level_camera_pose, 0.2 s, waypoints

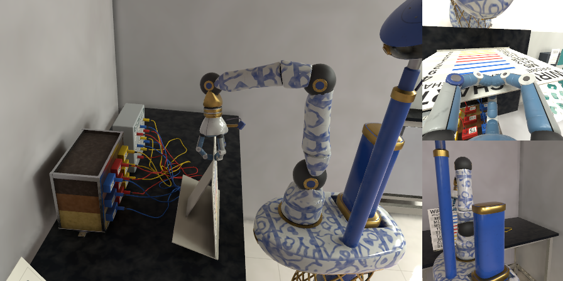R 65 678 1036, 12 96 -26, -54 -15 -83, 0, tips 0 -7 132, 5 2 132, -10 5 131. Base. Camera 990, 4 50 86, 100 -7 0
R516669509512596474446485417000t500500500i500500500m500500500 B500500500

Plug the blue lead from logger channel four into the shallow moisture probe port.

R515676509512596475446485417006t500514489i480489480m518490484
